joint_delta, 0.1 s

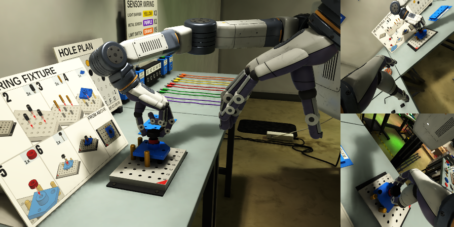R joints 89 -1 -98 41 120 -113 -138, 558 -27 98, 0 0 -100, -100 -5 0, 31, tips 15 22 125, 24 68 126, 6 69 126, -10 40 66, -22 39 59. L joints 45 102 -26 128 107 -63 4, 397 338 252, 0 0 -100, -87 50 0, 96, tips 15 12 123, 21 -106 124, 4 -106 125, -13 -107 122, -28 -104 102. Torso joints 681. Base. Camera 574 743 415, -7 -94 -33, -100 8 -1

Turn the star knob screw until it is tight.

R498504505500504506519483t502523494i498492497m500491496r500500498l501500499 L499498501500499499501500 B500500500
